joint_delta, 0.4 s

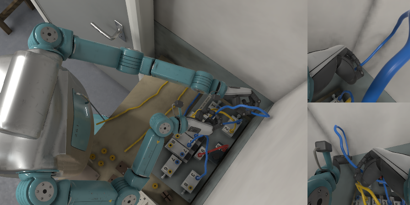R joints 51 8 -54 94 -13 -72 130, 628 10 283, 66 61 -43, 68 -73 0, 0, tips 18 39 106, 19 56 108, 7 45 63. L joints 62 -2 -32 46 20 -24 78, 761 3 278, 46 -80 -39, -88 -47 -8, 0, tips 17 -39 106, 19 -54 108, 6 -45 63. Torso joints 361. Base. Camera 402 -239 1406, 0 26 -97, 100 -4 -1

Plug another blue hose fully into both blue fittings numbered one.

R464498492464455558537500t505528476i507473476m500500500 L430540512549506529494500t505473477i506527476m500500501 B500500500
